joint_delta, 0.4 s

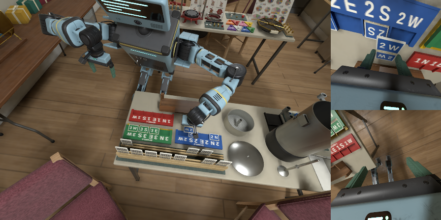R joints 150 38 -88 117 -63 97 -99, 408 -140 242, 0 0 -100, 0 -100 0, 110. L joints 140 65 -116 99 107 -90 42, 454 396 48, -30 -5 -95, 18 -98 0, 56. Torso joints 294. Base. Camera 923 343 833, -55 -12 -83, -30 95 6

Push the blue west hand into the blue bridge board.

R500501500500500500499500 L421405497391625413476492
